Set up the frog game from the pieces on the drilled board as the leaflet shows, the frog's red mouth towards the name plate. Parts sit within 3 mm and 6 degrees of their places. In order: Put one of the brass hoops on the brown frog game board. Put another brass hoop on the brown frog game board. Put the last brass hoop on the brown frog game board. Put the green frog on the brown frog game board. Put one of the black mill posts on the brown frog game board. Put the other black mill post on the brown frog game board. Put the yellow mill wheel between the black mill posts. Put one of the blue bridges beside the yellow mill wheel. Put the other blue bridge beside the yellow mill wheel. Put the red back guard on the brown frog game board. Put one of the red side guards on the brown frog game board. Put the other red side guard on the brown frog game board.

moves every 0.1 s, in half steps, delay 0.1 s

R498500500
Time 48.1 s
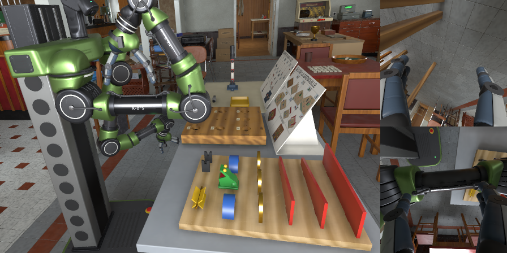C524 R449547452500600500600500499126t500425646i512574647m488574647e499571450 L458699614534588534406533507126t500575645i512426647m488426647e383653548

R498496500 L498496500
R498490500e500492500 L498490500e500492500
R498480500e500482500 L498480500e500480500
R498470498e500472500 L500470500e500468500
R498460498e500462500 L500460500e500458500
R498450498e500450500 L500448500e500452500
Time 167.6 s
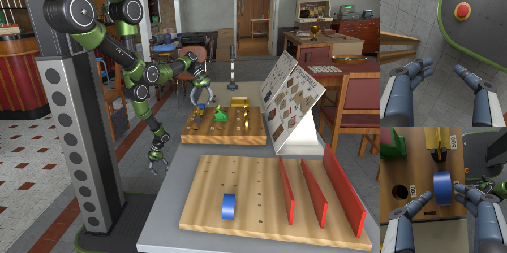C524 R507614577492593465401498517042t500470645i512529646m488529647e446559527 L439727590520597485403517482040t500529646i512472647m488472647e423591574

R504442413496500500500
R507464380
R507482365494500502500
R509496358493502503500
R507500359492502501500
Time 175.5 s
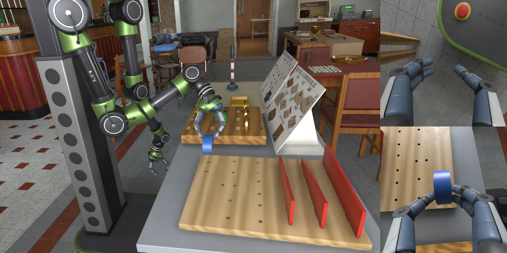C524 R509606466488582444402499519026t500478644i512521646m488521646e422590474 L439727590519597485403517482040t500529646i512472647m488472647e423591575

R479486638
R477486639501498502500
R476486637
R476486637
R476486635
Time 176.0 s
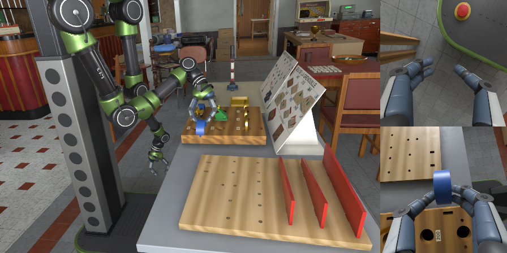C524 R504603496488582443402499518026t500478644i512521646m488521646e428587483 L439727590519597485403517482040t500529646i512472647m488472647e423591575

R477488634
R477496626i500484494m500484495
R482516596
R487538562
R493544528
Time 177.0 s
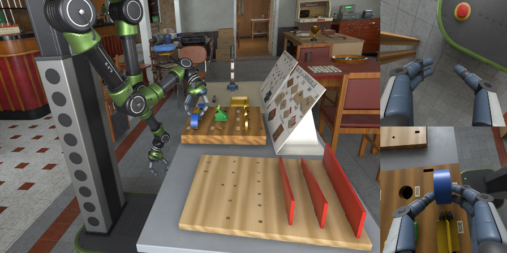C524 R499610528488582444402498518026t500478644i512521646m488521646e433582499 L439727590519597485403517482040t500529646i512472647m488472647e423591575

R499500498502498499500
hold
hold
R497498499500500500500
R497502499498500501500
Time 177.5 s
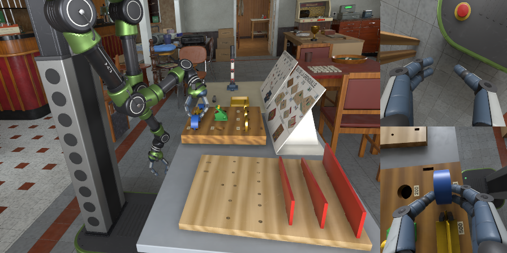C524 R499611528489582444402498517026t500478644i512521646m488521646e433582498 L439727590519597485403517482040t500529646i512472647m488472647e423591575

R497506499498498501500
R497508499497498499500
R497510497
R497510497
R497510499
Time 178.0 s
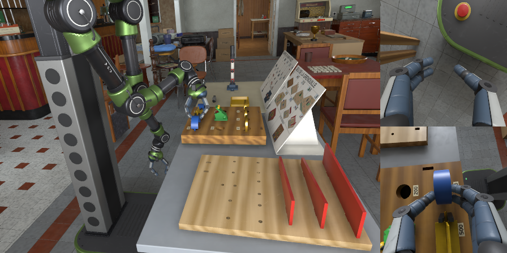C524 R499613528489581443401498517026t500478644i512521646m488521646e433583498 L439727590519597485403517482040t500529646i512472647m488472647e423591575

R497512499
R497512499
R497512499
R497512499
hold
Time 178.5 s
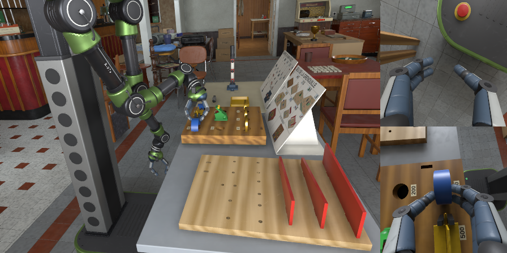C524 R499616528489581443401499517026t500478644i512521646m488521646e432583498 L439727590519597485403517482040t500529646i512472647m488472647e423591575

R497504499
R497498499
hold
hold
hold
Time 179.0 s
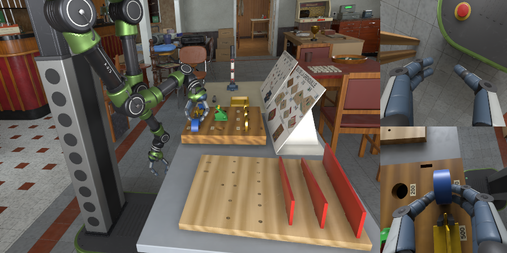C524 R499616528489581443401499517026t500478644i512521646m488521646e432583498 L439727590520597485403517482040t500529646i512472647m488472647e423591575

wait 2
Rt500509498i500492498m500492498
R497496499t500501500i500499500m500499500
Rt500499500i500501500m500501500
Rt500498500i500503500m500503500
Rt500497500i500504500m500504500
Rt500494500i500506500m500507500
hold
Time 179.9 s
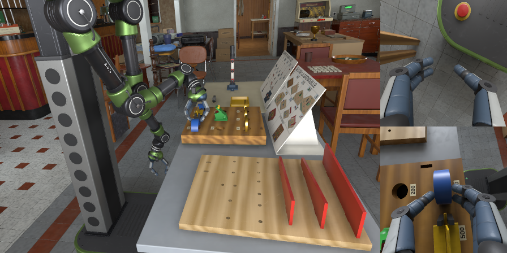C524 R499616528489581443401499517034t500474645i512525647m488525647e432583498 L439727590519597485403517482040t500529646i512472647m488472647e423591575

Rt500497500
Ri500502500
R499500496
hold
hold
hold
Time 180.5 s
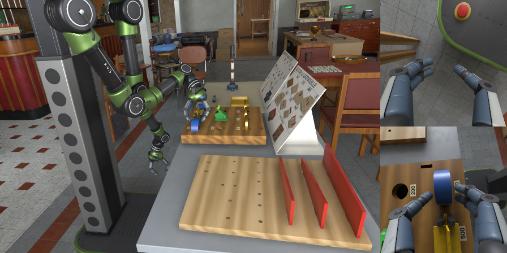C524 R499616528489581443401499517043t500470645i512529647m488530647e432583498 L439727590519597485403517482040t500529646i512472647m488472647e423591575

R497480499
R497462499
R497440499
R497430499
R499432498
R499446498
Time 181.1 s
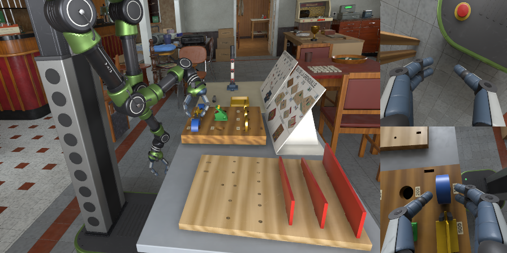C524 R499608528489582443401499517043t500470645i512529647m488530647e433582498 L439727590519597485403517482040t500529646i512472647m488472647e423591575

R497468499
hold
R497494499
hold
hold
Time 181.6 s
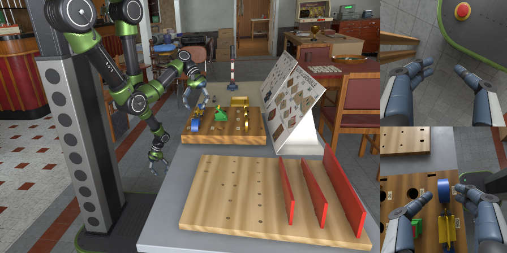C524 R499600528489581443401499517043t500470645i512529647m488530647e434581500 L439727590519597485403517482040t500529646i512472647m488472647e423591575

B501500500
B509503500
B523509500
B538515500
B546517500
B545517500
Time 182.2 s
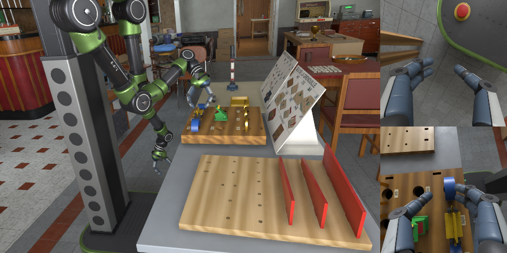C524 R506600529490582443401499517043t500470645i512529647m488530647e443581502 L447727591520597485403518482040t500529646i512472647m488472647e432591576

B536514500
B521508500
hold
hold
hold
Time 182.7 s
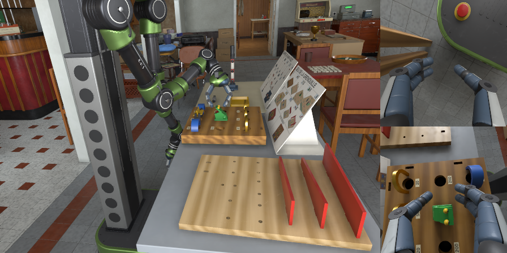C524 R525601533489581443401498517043t500470645i512529647m488530647e459582505 L464728595519597485403516482040t500529646i512472647m488472647e448591579

hold
hold
hold
hold
hold
